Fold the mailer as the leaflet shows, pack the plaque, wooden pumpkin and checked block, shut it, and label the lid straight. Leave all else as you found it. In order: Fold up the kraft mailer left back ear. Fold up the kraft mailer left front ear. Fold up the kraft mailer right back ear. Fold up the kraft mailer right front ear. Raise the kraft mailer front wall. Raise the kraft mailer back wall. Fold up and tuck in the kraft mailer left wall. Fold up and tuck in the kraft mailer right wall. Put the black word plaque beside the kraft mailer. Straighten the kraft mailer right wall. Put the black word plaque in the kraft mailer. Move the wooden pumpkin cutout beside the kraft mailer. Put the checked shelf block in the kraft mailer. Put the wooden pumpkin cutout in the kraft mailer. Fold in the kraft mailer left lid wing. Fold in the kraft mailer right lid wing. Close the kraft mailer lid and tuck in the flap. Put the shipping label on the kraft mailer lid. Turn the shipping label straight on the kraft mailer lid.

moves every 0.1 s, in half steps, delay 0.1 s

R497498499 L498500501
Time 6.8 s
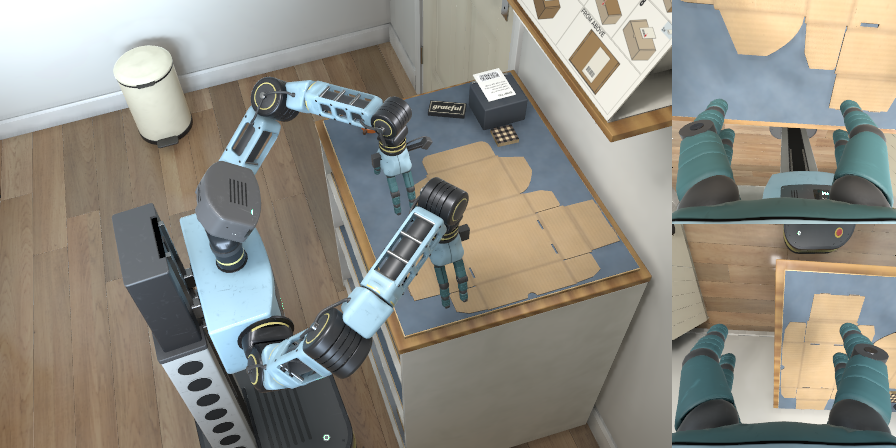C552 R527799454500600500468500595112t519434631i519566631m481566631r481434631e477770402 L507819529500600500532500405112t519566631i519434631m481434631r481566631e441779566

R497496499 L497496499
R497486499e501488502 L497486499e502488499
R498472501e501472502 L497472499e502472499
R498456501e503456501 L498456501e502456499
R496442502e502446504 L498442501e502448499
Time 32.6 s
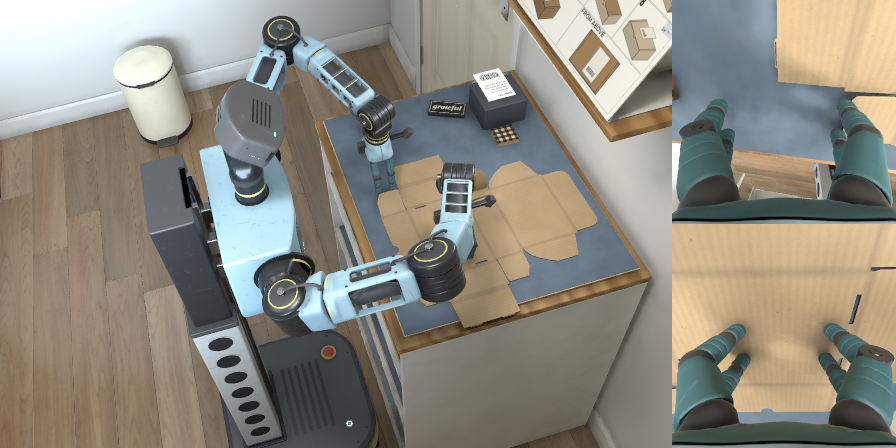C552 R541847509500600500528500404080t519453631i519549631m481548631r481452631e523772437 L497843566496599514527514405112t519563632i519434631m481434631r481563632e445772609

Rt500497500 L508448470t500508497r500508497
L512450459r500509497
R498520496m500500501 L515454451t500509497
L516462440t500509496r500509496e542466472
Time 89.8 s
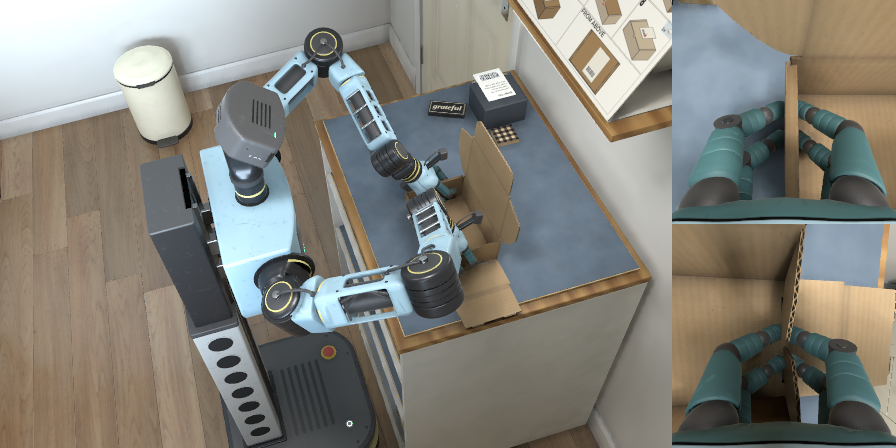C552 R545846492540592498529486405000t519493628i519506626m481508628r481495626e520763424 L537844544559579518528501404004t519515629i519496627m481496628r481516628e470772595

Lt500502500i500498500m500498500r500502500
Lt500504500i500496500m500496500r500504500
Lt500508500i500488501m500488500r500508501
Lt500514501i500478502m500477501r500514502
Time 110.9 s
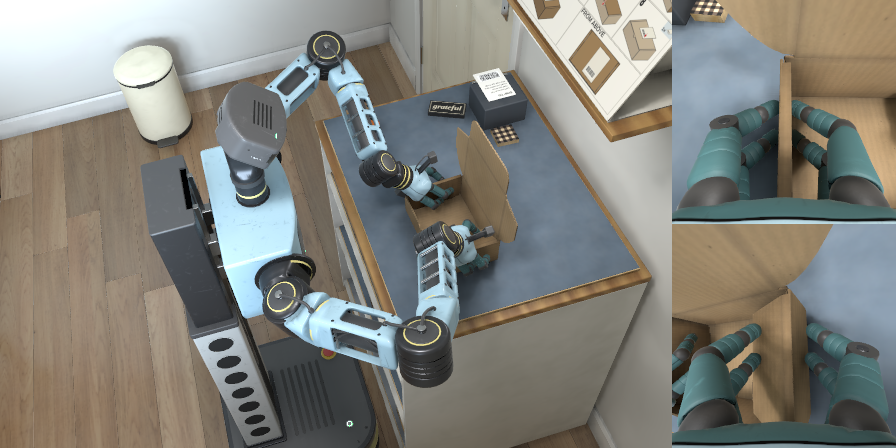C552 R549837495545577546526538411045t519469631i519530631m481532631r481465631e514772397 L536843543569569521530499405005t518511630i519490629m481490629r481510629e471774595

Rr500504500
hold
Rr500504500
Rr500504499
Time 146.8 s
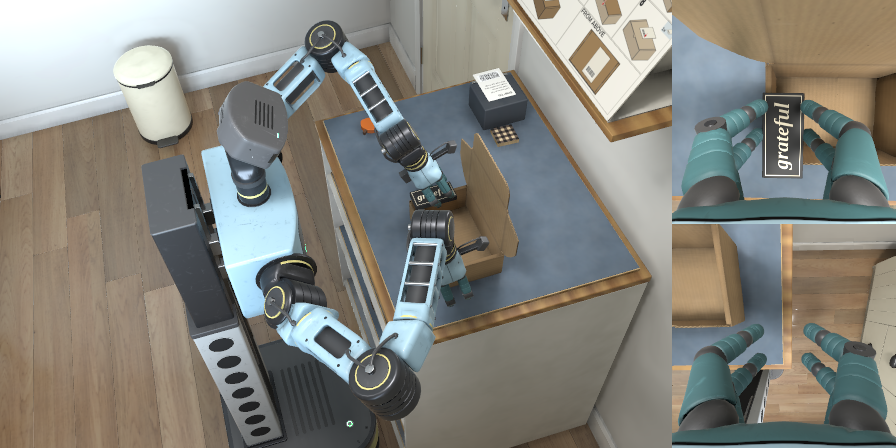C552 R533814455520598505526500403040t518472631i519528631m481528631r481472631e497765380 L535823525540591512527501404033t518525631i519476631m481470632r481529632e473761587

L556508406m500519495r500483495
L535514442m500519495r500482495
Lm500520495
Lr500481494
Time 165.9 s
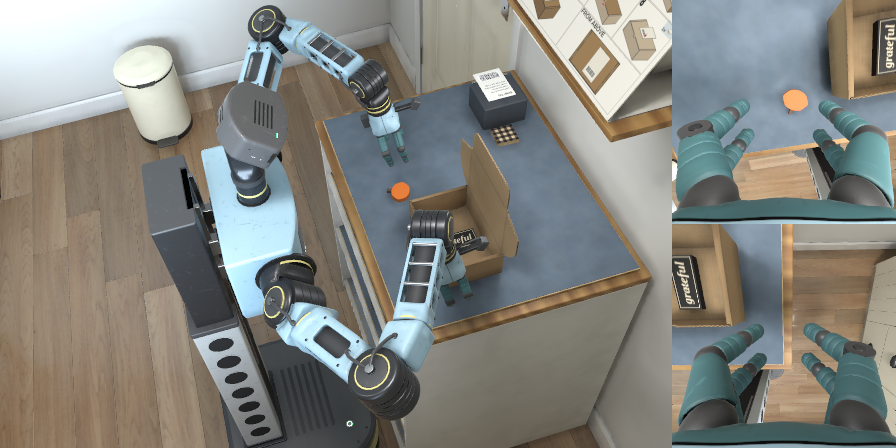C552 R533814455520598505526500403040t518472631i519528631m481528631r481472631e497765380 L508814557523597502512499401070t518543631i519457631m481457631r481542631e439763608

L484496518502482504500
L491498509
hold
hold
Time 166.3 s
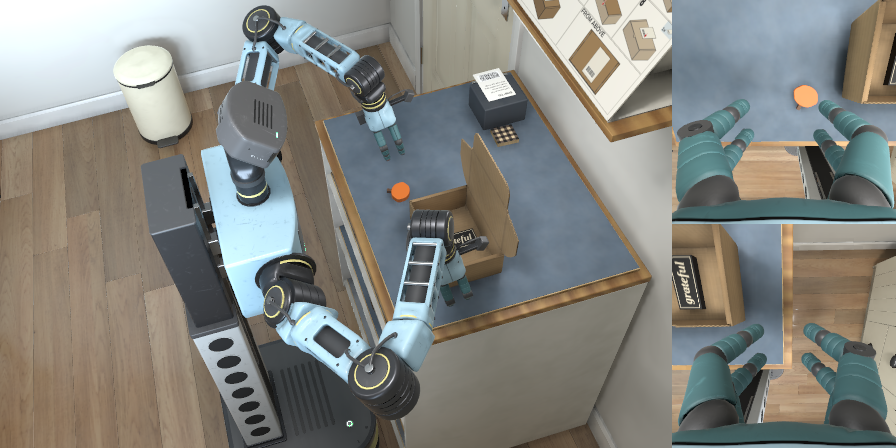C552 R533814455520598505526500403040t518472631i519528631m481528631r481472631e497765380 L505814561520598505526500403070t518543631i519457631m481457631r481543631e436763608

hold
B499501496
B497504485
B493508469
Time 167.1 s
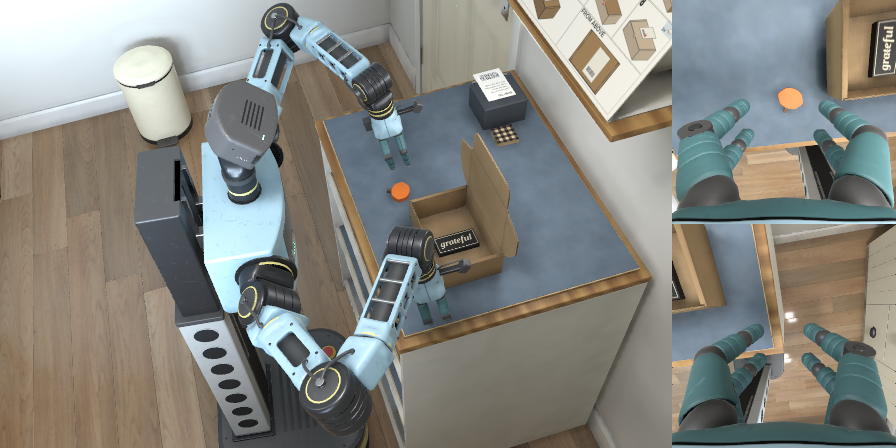C552 R521814442521598502511500401040t518472631i519528631m481528631r481472631e477765375 L509814552520598503511500401070t518543631i519457631m481457631r481543631e447763609

B484518430
B485517435
B487515444
B490511456
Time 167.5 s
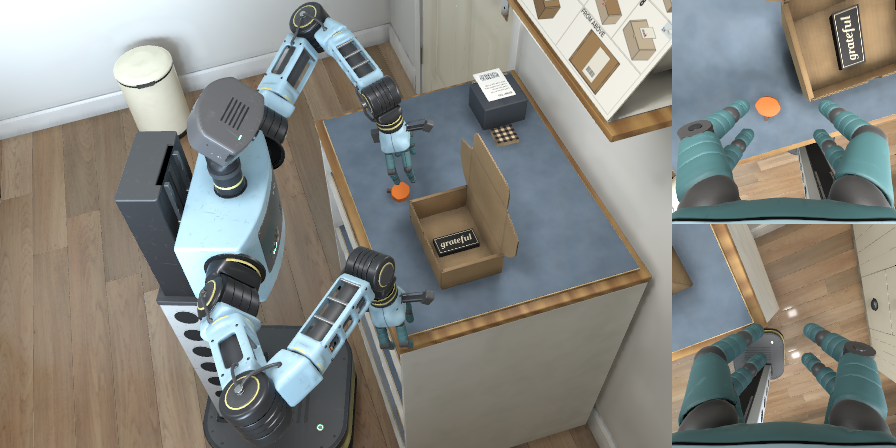C552 R503814430521598498490500400040t518472631i519528631m481528631r481472631e446765372 L514814539520598498490500400070t518543631i519457631m481457631r481543631e465763608

B494507470
B497503485
B498502490
B497504482
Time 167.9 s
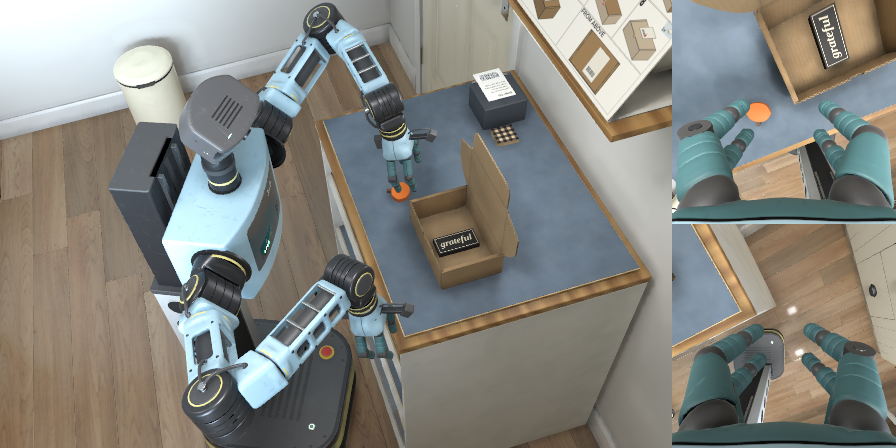C552 R496814426521598496483500402040t518472631i519528631m481528631r481472631e431765373 L515814534520598497482500402070t518543631i519457631m481457631r481543631e473763606

B494508465
B491511450
B489514440
B488516433
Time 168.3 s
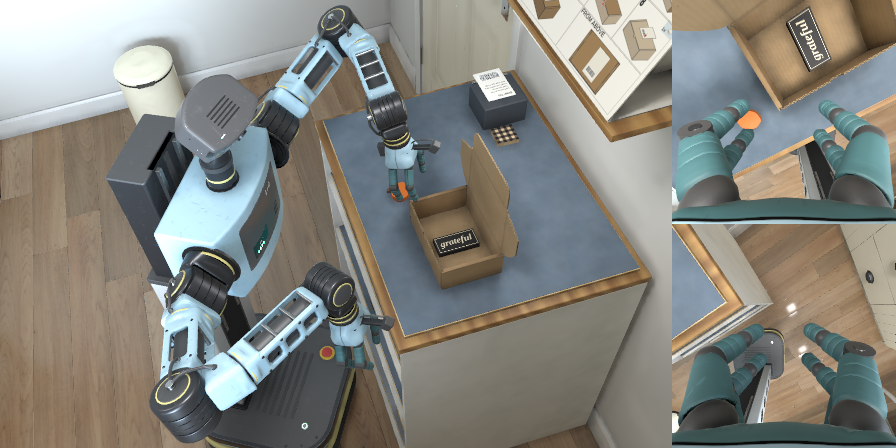C552 R484814420520598494471500404040t518472631i519528631m481528631r481472631e417765375 L516814526520598494471500404070t518543631i519457631m481457631r481543631e481763603

B487516430
R501500502 B488516431
B489514437
B491512446
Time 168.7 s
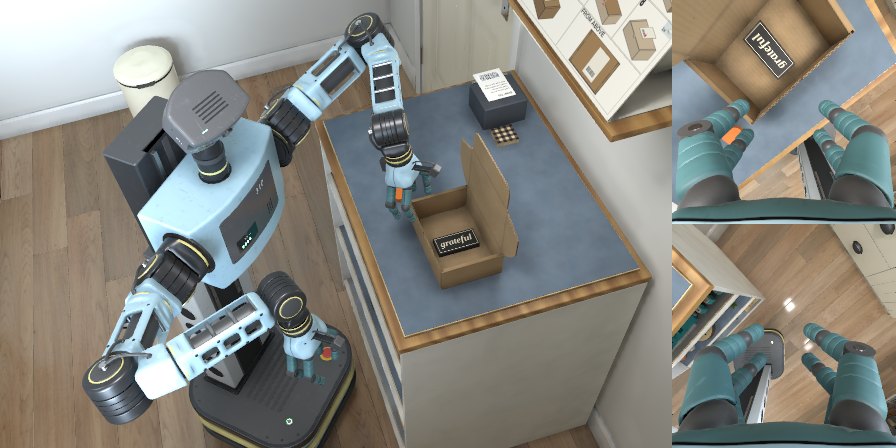C552 R463814414518598490452500412040t518472631i519528631m481528631r481472631e388765383 L516814511518598490452500412070t518543631i519457631m481457631r481543631e497763593

B493509459
B495506475
B498502490
hold
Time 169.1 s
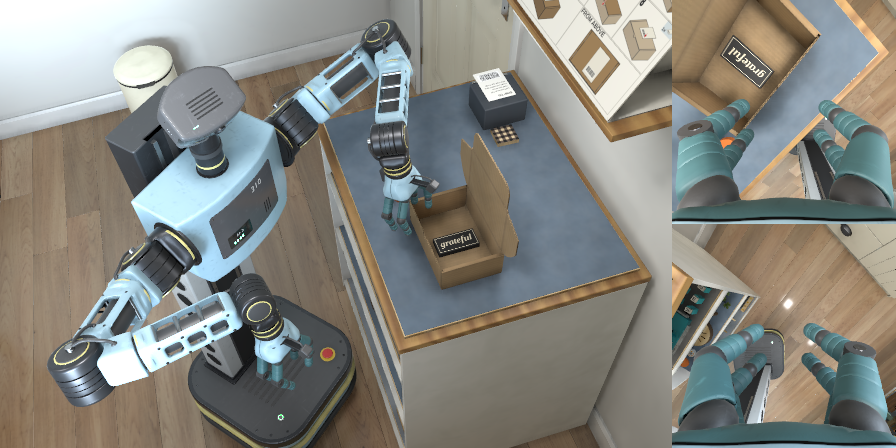C552 R452814413517598488443500418040t518472631i519528631m481528631r481472631e371765392 L515814503517598489443500418070t518543631i519457631m481457631r481543631e506763586

hold
hold
hold
L499500507i500499500m500499500r500501500
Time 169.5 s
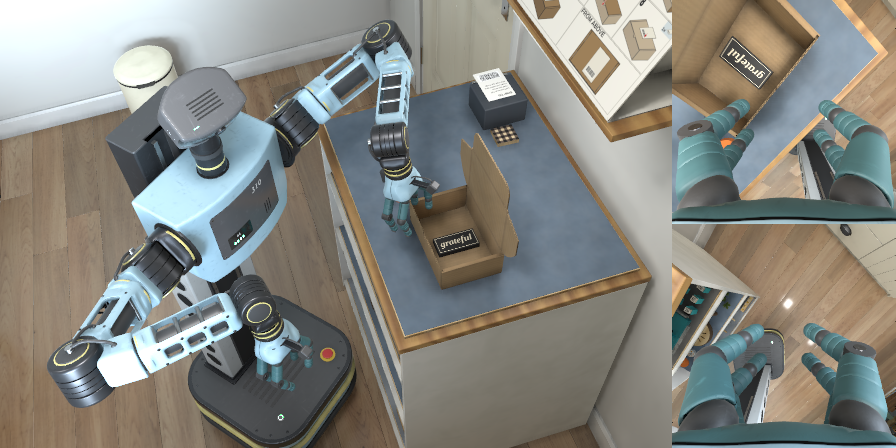C552 R452814412517598488443500418040t518472631i519528631m481528631r481472631e371765392 L515814503517598489443500418070t518543631i519457631m481457631r481543631e506763586

L505502529499506498500t500506500i500494500m500494500r500506500
L513508556499512498500
L527520596497520497500r500505500
L536532629496526495500
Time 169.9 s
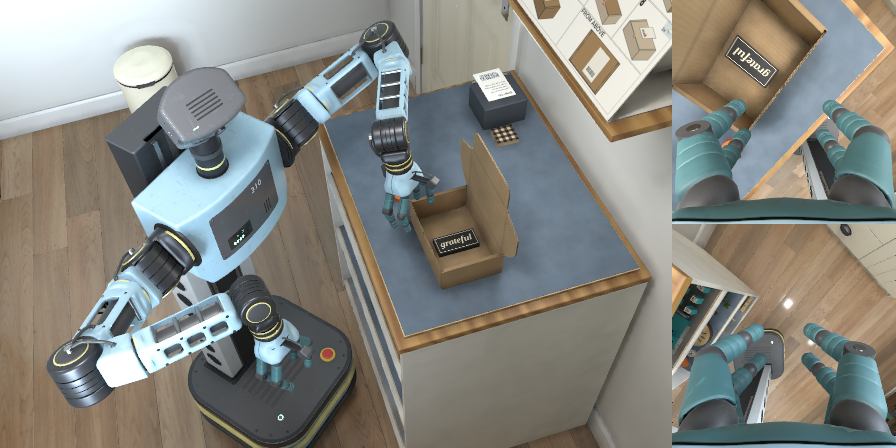C552 R452814412517598488443500418040t518472631i519528631m481528631r481472631e371765392 L516814508517598487440500420080t518548631i519452631m481453631r481547631e505766590

L543542650496532495500
L545546658497534495500
L545544660499538498500e384650569
L545538660502540499500e389614547
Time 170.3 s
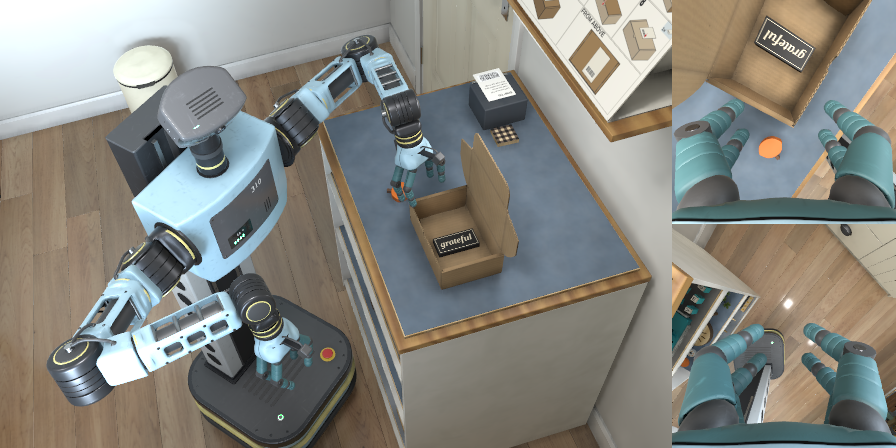C552 R452814413517598488443500418040t518472631i519528631m481528631r481472631e371765392 L523821531517597481427499432082t518549631i519451631m481451631r481549631e492789608

L552532659505542502500e409572531
L562526657508544503500e434524524
L580524648513544505500e474490514
L598522635516544506500e512468503
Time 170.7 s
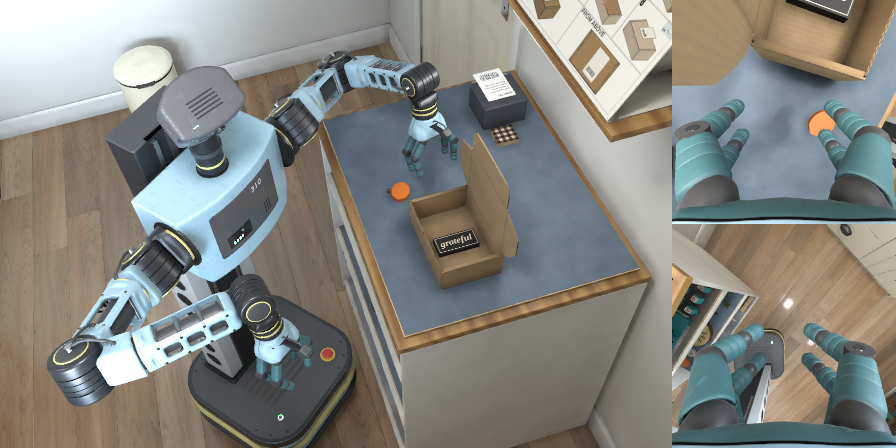C552 R452814413517598488443500418040t518472631i519528631m481528631r481472631e371765392 L532826556511597479413499451082t518549631i519451631m481451631r481549631e476804615

L618522617520540504500e550454488
L631522602522538505500e574444474
L641522591522534505500
L645520585523528502500
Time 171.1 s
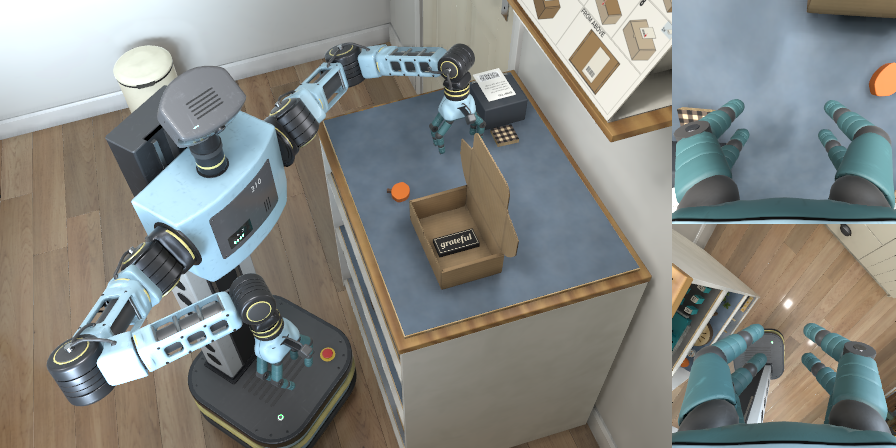C552 R452814413517598488443500418040t518472631i519528631m481528631r481472631e371765392 L551830575502599486404498472082t518549631i519451631m481451631r481549631e481798614

L648516581522518501500
L643516579519510498500
L616524565516502497500
L584534547511496495500
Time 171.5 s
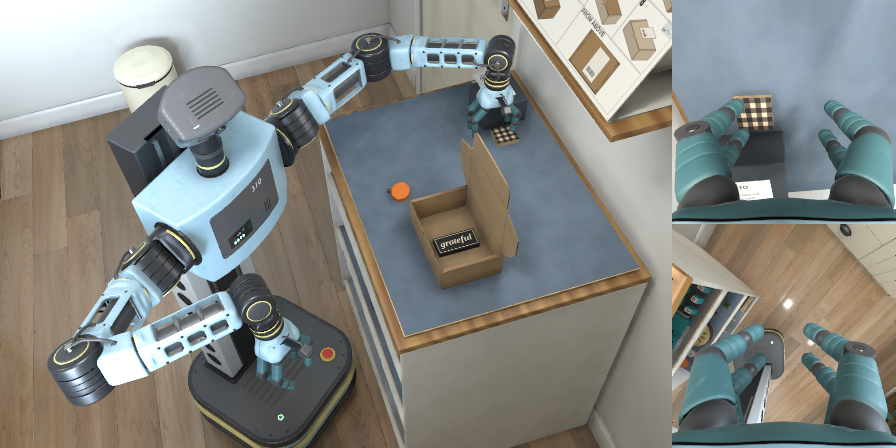C552 R452814413517598488443500418040t518472631i519528631m481528631r481472631e371765392 L574834589498600496402497482082t518549631i519451631m481451631r481549631e497785604

L548536528
L525532515505496496500
L510520507
hold
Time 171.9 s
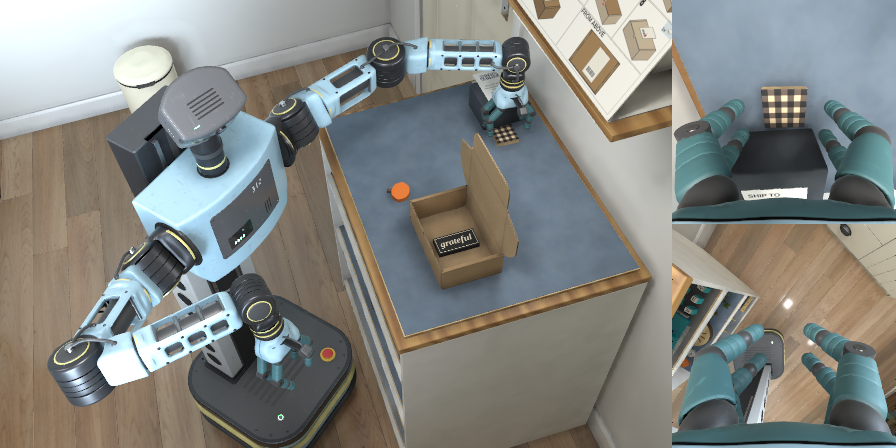C552 R452814413517598488443500418040t518472631i519528631m481528631r481472631e371765392 L582840594499600499402499480082t518549631i519451631m481451631r481549631e506781594

hold
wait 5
L497496497
hold
hold
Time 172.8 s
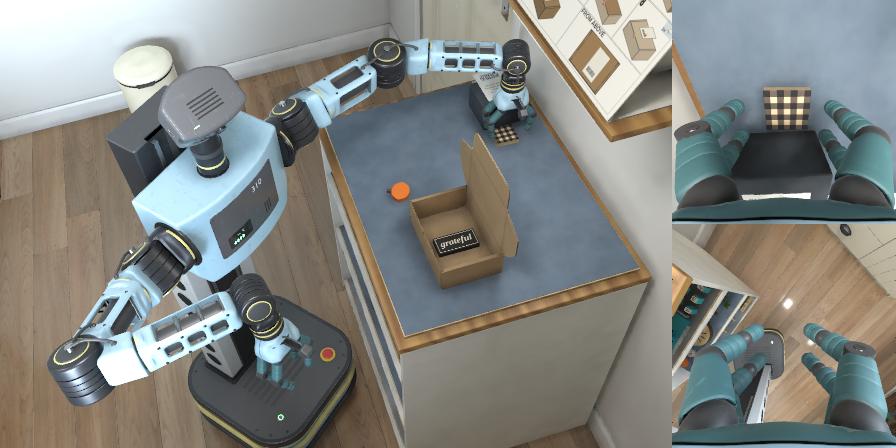C552 R452814413517598488443500418040t518472631i519528631m481528631r481472631e371765392 L583841594500600500402500480082t518549631i519451631m481451631r481549631e506782594

hold
L494504496
L489512496
L489524496
L492532497
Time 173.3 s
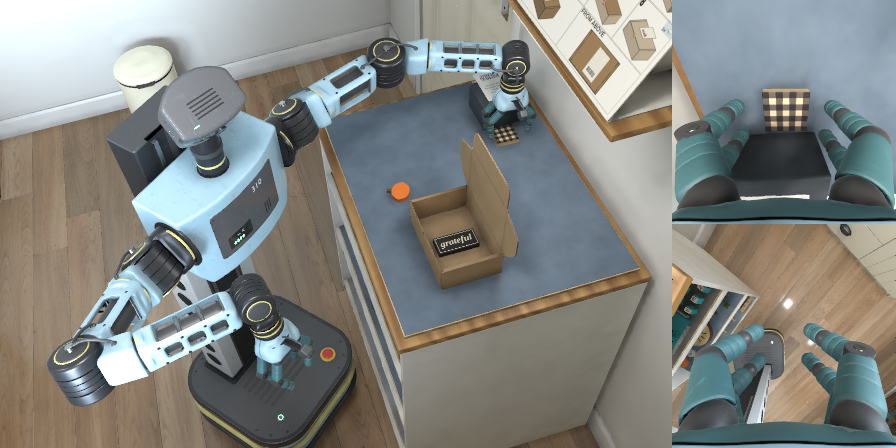C552 R452814413517598488443500418040t518472631i519528631m481528631r481472631e371765392 L582841593500600500402500480082t518549631i519451631m481451631r481549631e505782594

L495534498
L497530499
L497518499
hold
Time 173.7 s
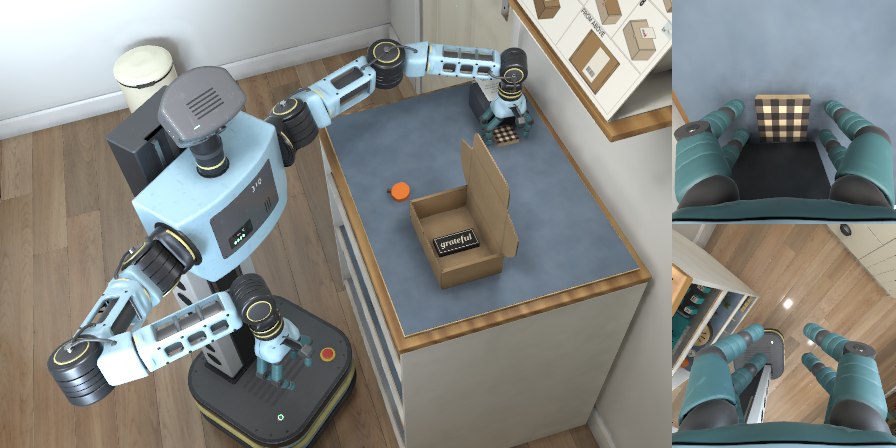C552 R452814413517598488443500418040t518472631i519528631m481528631r481472631e371765392 L581847593500600500402500480082t518549631i519451631m481451631r481549631e505783595

hold
hold
Lt500493500i500507500m500506500r500494500
Lt500487500i500513500m500512500r500488500
Lt500487500m500512500r500488500
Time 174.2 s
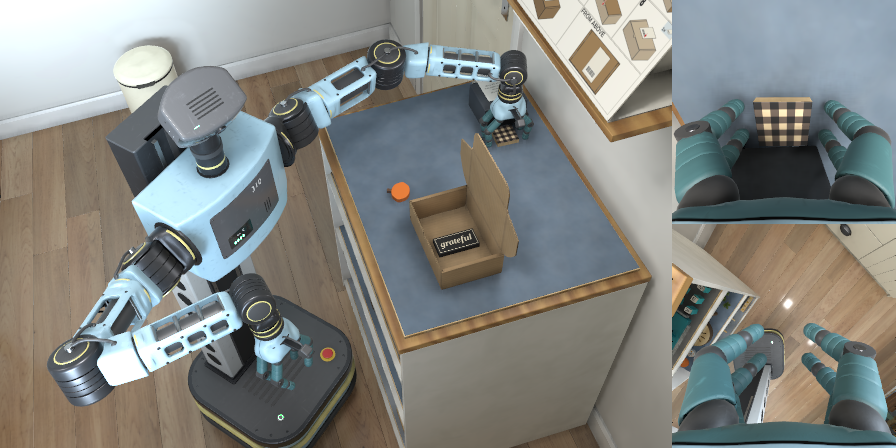C552 R452814413517598488443500418040t518472631i519528631m481528631r481472631e371765392 L581848593500600500402500480080t518548631i519452631m481452631r481548631e505784595

Lt500488500i500512500m500512500r500488500
Lt500498500i500503500m500502500r500497500
Lt500493499i500511499m500511499r500490499
Lt500487497i500521496m500520496r500481496
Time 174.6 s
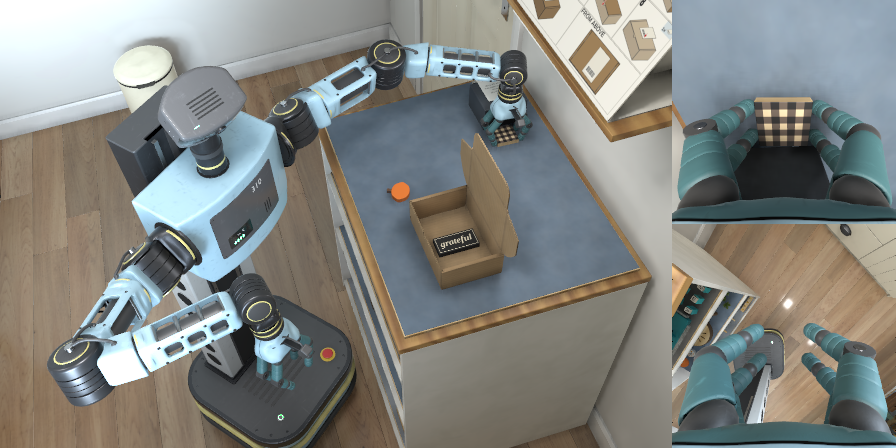C552 R452814413517598488443500418040t518472631i519528631m481528631r481472631e371765392 L581848593500600500402500480056t518535631i519463631m481463631r481536631e505784595

Lt500483496i500527494m500526494r500475494
Lt500484497m500524494
hold
L496494500
L492472497
L482446489497500499500
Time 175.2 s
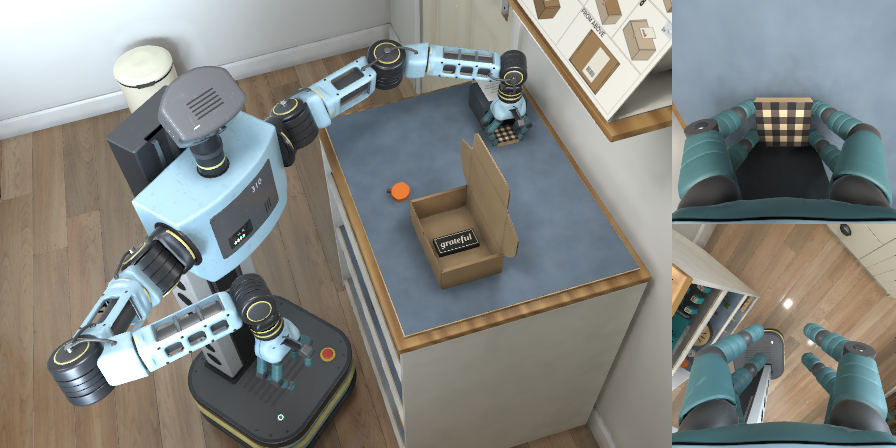C552 R452814413517598488443500418040t518472631i519528631m481528631r481472631e371765392 L581848593500600500402500480052t518533630i519465631m481465631r481534631e505784595

L446430465495500498500
L405426443490498498500
L369434431486498498500
L347446427483498497500e397572577
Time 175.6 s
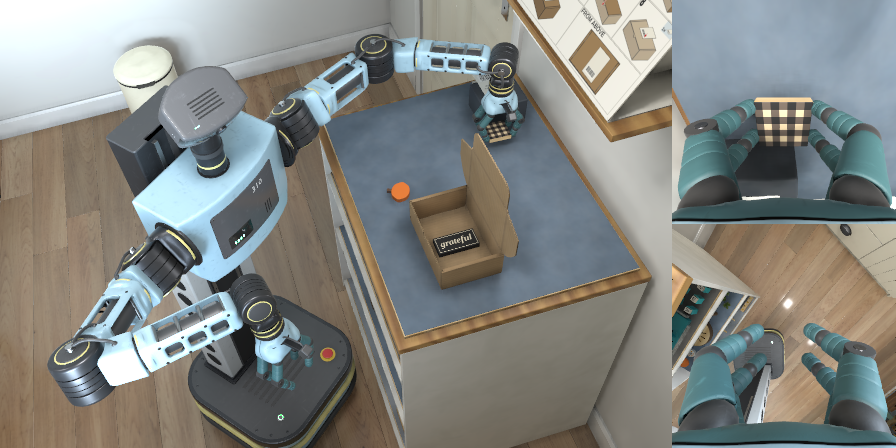C552 R452814413517598488443500418040t518472631i519528631m481528631r481472631e371765392 L573838587501600496402500480052t518533630i519465631m481465631r481534631e499784602

L339456423483496497500e402580559
L338460416484496499500
L346464402482496499500t500486498i500524495m500515497r500486497
L358466389479498498500t500487498i500523495m500513497r500488497
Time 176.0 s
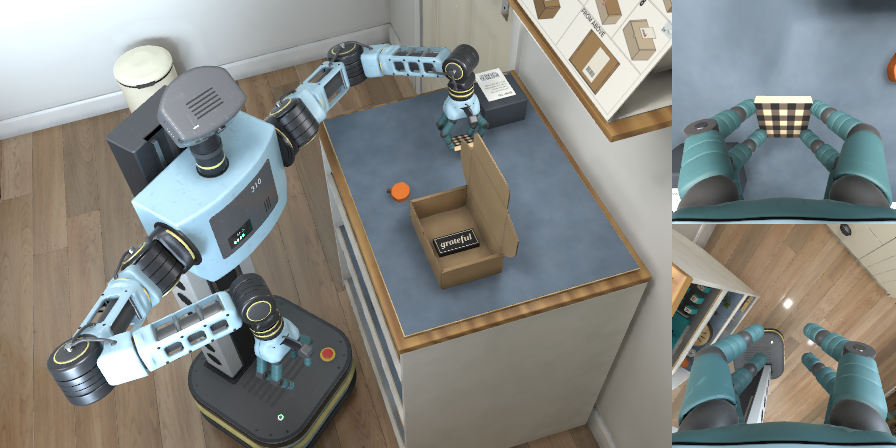C552 R452814413517598488443500418040t518472631i519528631m481528631r481472631e371765392 L548830574505599488403502478052t518533630i519465631m481473630r481527630e482796613

L378468369478498499500i500522495m500512497r500489497
L399470353478498499500t500488498i500520496m500510498r500490498
L424474337478498499500r500491498
L446478327480500500500t500489498i500519496m500509498
